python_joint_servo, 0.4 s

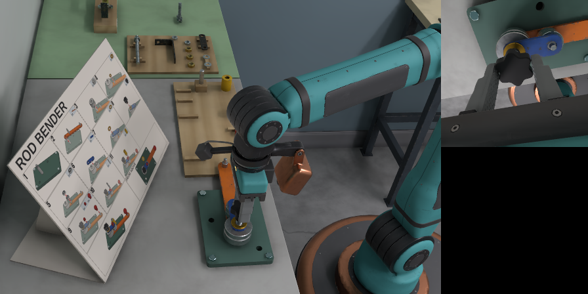R joints -32 -8 107 0 80 -163, 496 271 105, 0 0 -100, 26 -96 0, 41. Camera 517 1015 899, 4 -75 -66, -99 -12 9
arm.servo_j([-0.557, -0.138, 1.873, 0.001, 1.405, -2.852])
arm.gripper.move(0.041)

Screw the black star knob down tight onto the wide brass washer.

arm.servo_j([-0.556, -0.135, 1.887, 0.002, 1.390, -2.785])
arm.gripper.move(0.027)
